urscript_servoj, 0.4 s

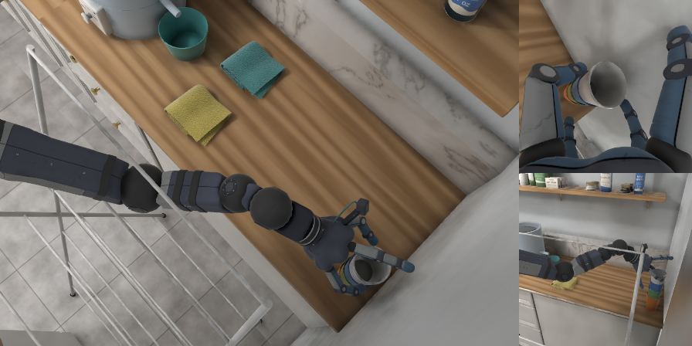R joints 52 56 64 22 -65 76, 400 -628 232, 35 -72 -60, -90 -45 0, 78, tips 0 -47 146, 102 0 139, 1 47 146, -101 0 139. Torso joints 379. Base. Camera 144 -571 1150, 24 22 -94, 72 -69 2
servoj([0.9141, 0.9741, 1.1099, 0.3845, -1.1389, 1.3338])
rq_move(123)
set_thumb([0.000, -0.047, 0.146])
set_index([0.102, 0.000, 0.139])
set_middle([0.001, 0.047, 0.146])
set_ring([-0.101, 0.000, 0.139])
set_torso([0.379])
set_base([0.000, 0.000, 0.0000])

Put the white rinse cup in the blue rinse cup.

servoj([0.8893, 0.9479, 1.2514, 0.5264, -1.2122, 1.2027])
rq_move(89)
set_thumb([0.000, -0.058, 0.146])
set_index([0.114, 0.000, 0.129])
set_middle([0.000, 0.058, 0.146])
set_ring([-0.114, 0.000, 0.129])
set_base([0.000, 0.000, -0.0001])
